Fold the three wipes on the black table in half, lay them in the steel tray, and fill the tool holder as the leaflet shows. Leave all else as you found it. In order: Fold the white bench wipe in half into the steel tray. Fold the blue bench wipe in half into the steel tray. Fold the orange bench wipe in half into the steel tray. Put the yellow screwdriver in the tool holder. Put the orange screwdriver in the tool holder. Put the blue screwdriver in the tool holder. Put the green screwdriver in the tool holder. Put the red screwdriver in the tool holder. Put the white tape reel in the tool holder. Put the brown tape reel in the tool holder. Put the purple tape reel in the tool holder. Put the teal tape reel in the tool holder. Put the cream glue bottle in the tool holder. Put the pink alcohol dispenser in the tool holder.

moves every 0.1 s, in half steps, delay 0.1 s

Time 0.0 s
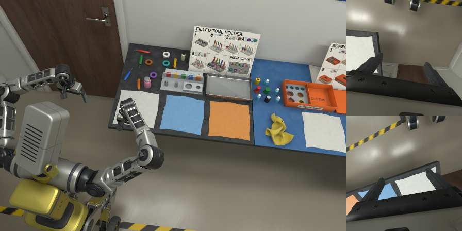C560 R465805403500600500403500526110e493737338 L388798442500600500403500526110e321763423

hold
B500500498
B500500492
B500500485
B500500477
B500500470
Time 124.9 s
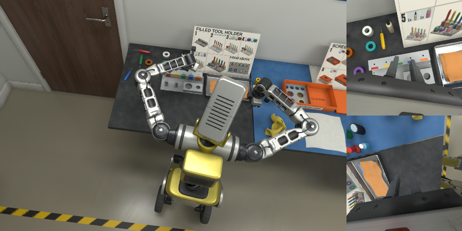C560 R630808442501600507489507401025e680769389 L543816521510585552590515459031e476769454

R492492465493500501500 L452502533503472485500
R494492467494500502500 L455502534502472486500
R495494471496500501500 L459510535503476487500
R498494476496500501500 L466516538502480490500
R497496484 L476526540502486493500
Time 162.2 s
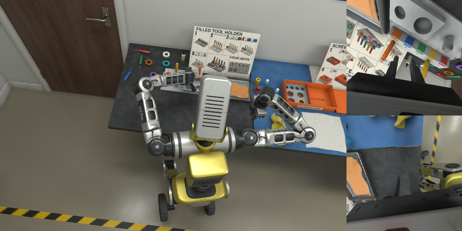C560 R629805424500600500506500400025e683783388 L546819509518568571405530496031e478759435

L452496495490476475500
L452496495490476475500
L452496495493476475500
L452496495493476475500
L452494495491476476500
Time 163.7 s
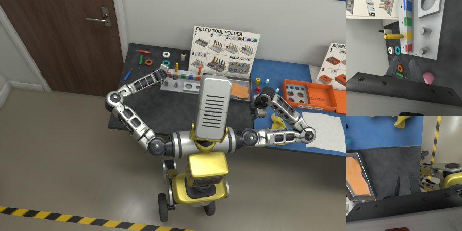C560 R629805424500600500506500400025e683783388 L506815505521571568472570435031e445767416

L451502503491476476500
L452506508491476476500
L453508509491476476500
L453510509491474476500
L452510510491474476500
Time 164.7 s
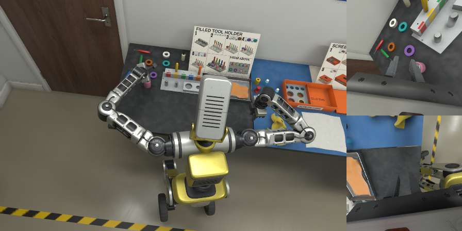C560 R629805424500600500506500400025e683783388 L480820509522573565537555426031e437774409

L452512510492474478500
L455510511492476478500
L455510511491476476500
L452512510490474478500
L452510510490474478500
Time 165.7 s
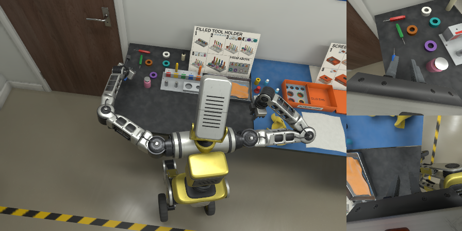C560 R629805424500600500506500400025e683783388 L454826515524574563585515450031e436781408

L459514510491478479500
L469522512493482482500
L478530515496486488500
L490538516498492494500
L501540517499496498500
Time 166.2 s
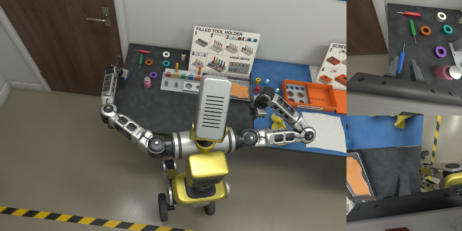C560 R629805424500600500506500400025e683783388 L446833519525574563593500463031e439785413

L503538516
L504534512
L503524507
L501514504
hold
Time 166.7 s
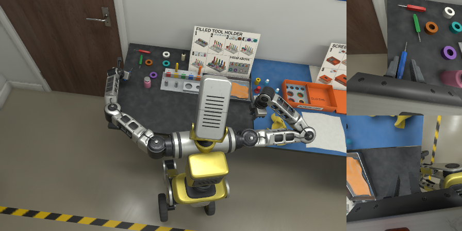C560 R629805424500600500506500400025e683783388 L447841521524574563593500464031e442789416

hold
hold
L500504503
L501508504500502500500
L501514504
L499516506500502500500
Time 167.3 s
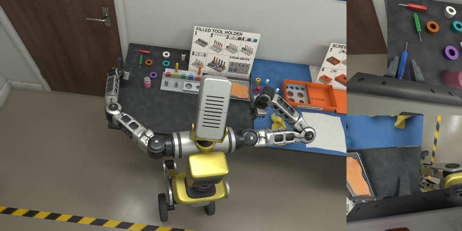C560 R629805424500600500506500400025e683783388 L447842522525574562593500463031e443790417

L499516506
L500516503
L501510502
L500504500
L500502500
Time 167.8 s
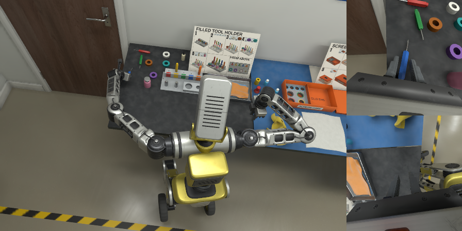C560 R629805424500600500506500400025e683783388 L447846523525574562593500463031e445792419

hold
L500500500500500500469
L500500500
hold
hold
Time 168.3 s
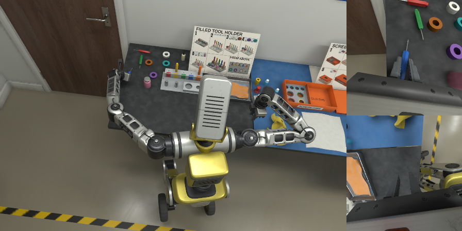C560 R629805424500600500506500400025e683783388 L447846523525574562593500463017e445793419

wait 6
L499494498
L500486497
L499472496
L499458493
L500448490
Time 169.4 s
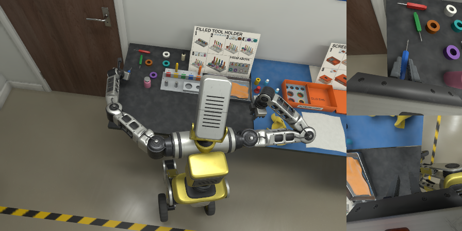C560 R629805424500600500506500400025e683783388 L447840522525574562593500463017e443789417

L498442488500502500500e485462484
L504442489501504502500e486464486
L511446488502506506500
L521458488503512510500
L528468487505518516500
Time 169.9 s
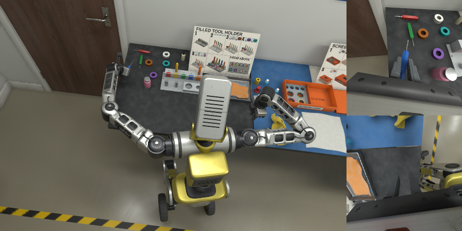C560 R629805424500600500506500400025e683783388 L449826519525574562591505458017e439781413

L537478488508522519500
L542484489510524522500
L547488488509526524500
L547488488509526524500
L547488488510526525500
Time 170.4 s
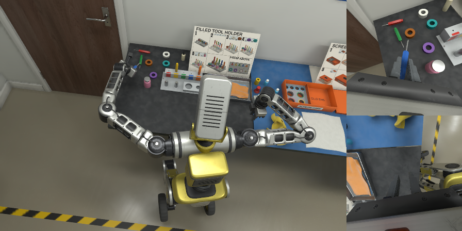C560 R629805424500600500506500400025e683783388 L461821516523574563575528440017e437777410

L547488488510526525500
L547488488509526524500
L547488488509526524500
L547488488509526524500
L547488488509526524500
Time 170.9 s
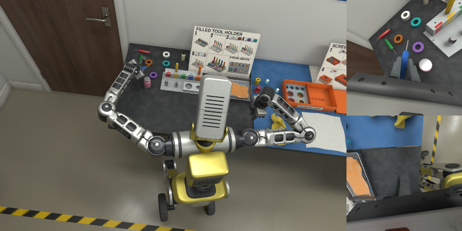C560 R629805424500600500506500400025e683783388 L474818512521574564549549428017e437774409

L547488488509526524500e507482505
L547488488512526524500
L547488488512526524500
L547488488509526524500
L547486488509524524500
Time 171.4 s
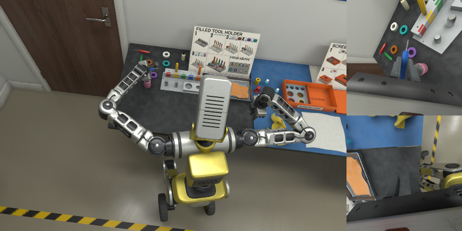C560 R629805424500600500506500400025e683783388 L487815509521572566517564425017e439771411

L545488489510524525500
L545490489510526525500
L547488491509526524500
L547490491509526524500
L546492494507526525500e521480517
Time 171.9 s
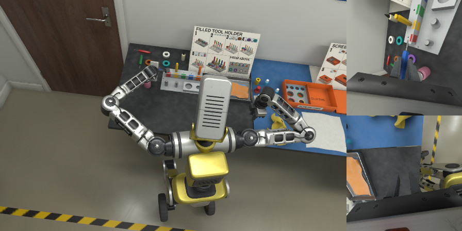C560 R629805424500600500506500400025e683783388 L500811506520571568483571431017e442767414

L543496499508524527500e526476520
L544496503508524527500e526484523
L544498503507524525500e526488523
L542500505507524525500
L542500505508524527500
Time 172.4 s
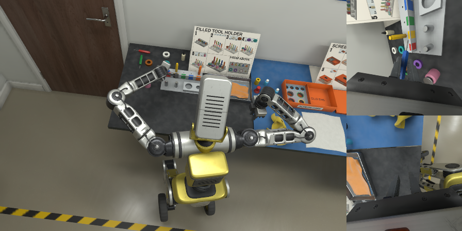C560 R629805424500600500506500400025e683783388 L512811507518571568450567444014e450762420

L542498505508524527500
L542498505507524528500
L542500505507524528500
L544500503508524527500
L544498503507524525500
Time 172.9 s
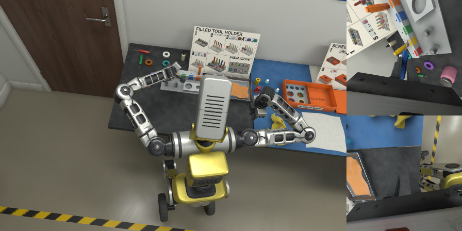C560 R629805424500600500506500400025e683783388 L524810508516570570423553464015e459759426

L542498505507524525500
L542498505508524527500
L544498503508526527500
L542498505507524528500
L542500505507524528500
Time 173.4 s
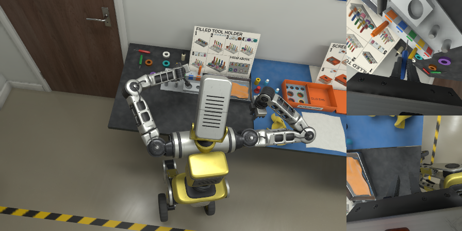C560 R629805424500600500506500400025e683783388 L536810509515569571406533487015e469756430

L544500503507524525500e542486510
L542498505507524525500
L541498506507524525500
L539502507506522523500
L534504511506518521500
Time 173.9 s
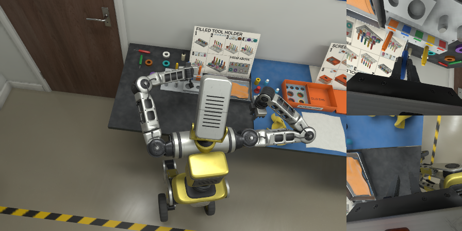C560 R629805424500600500506500400025e683783388 L547810511514568572401509511015e481754433

L525510516504514515500
L518516522503510510500
L510520525
L507520528
L504518527
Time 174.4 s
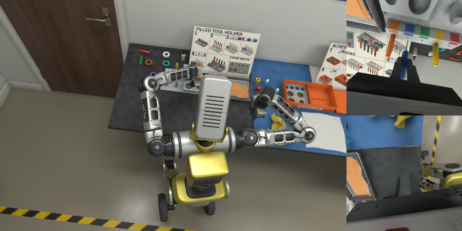C560 R629805424500600500506500400025e683783388 L552814517514567573402500519015e488758436

L502516522
L501512514
L502506509
hold
L500500500
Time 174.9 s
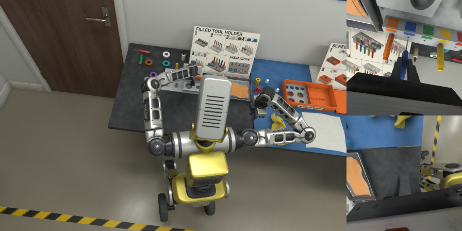C560 R629805424500600500506500400025e683783388 L552817521514567573402500518015e490761438

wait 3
L500502500501500502500
L500504500
L500504500
L500504500
L500506500
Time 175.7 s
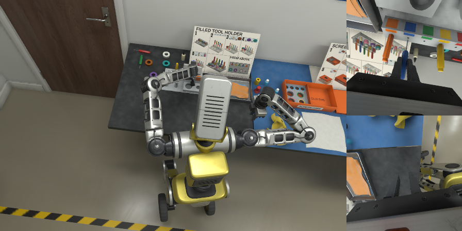C560 R629805424500600500506500400025e683783388 L552818521514567573402500519015e490761438

L500506500
L500504500
L500504500
L500506500
L500506500
